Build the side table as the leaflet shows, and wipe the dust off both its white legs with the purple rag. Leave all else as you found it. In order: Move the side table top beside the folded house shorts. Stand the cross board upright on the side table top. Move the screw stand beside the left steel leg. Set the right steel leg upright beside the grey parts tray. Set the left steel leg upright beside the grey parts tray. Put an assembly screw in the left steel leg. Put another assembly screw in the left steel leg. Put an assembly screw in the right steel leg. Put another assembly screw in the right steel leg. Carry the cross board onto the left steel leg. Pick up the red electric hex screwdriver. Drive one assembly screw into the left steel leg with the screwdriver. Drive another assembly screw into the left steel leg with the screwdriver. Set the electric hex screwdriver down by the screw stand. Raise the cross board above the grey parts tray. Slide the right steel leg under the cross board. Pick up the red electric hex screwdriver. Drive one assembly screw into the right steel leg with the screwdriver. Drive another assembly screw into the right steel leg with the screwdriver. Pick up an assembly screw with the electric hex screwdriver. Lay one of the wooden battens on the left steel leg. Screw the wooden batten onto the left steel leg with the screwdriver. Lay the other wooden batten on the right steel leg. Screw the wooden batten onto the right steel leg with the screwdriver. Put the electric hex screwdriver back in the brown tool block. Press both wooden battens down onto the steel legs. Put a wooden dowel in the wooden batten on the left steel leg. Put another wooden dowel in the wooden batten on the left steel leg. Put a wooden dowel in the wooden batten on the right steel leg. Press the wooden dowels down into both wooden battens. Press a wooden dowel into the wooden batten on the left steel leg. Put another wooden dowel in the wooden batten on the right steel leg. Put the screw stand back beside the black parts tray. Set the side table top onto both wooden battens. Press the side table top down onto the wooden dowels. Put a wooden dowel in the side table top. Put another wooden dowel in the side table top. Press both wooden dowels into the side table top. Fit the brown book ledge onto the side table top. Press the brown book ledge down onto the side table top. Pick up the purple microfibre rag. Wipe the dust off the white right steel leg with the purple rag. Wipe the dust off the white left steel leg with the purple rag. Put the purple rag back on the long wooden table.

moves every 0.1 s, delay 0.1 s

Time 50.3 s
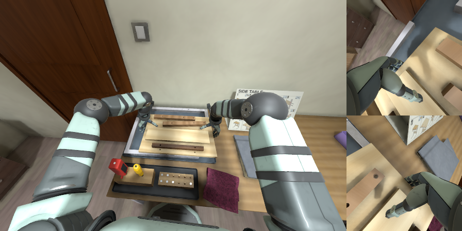C548 R556656355451587505587549491081t513489603i518589604m503590605r490590602e557552299 L463657363549587496587451494081t513510603i518409603m503409605r490410602e437567312 E506548

Rm500469499 B498496500
B499497500
Rr500496502
hold
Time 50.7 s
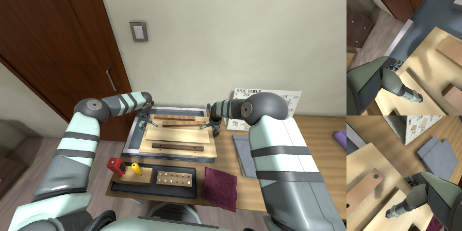C548 R556656355451587505587549491081t513489603i518589604m503590605r490590602e556552300 L463657363549587496587451494081t513510603i518409603m503409605r490410602e437567312 E506548

Lr500509503 B500499500
B499498500
B498496500
Rt500503501i500474504m501466497r500493501 B500501500
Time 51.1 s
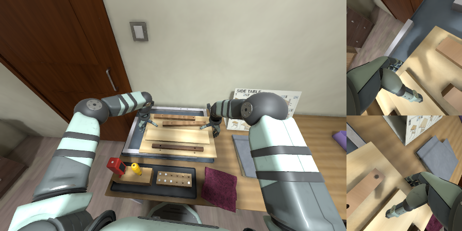C548 R556656355451587505587549491081t513489603i518589604m503590605r489590603e557552299 L464657363549587496587451494081t513510603i518409603m503409605r489410602e437567312 E506548

Rr500493500 Lr500510502
Ri499473504r500492500
Ri499473504m500466496r500492500
Rm500466497
